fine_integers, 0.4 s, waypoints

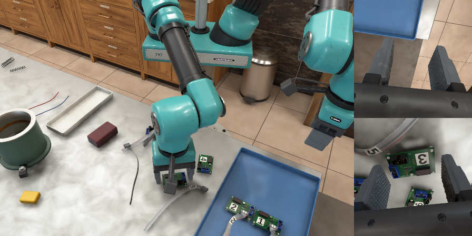R 795 17 830, 1 -1 -100, 30 -95 1, 69. L 741 327 970, -3 -10 -99, -93 37 -1, 48. Camera 1184 95 1395, -72 -13 -68, -16 99 -1
79502,1709,83034,30986,4763,113,6893,74124,32746,96951,17179,-25299,1053,4793

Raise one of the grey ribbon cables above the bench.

79385,1688,83613,30986,4763,99,6893,74116,32751,96953,17168,-25297,1059,4793
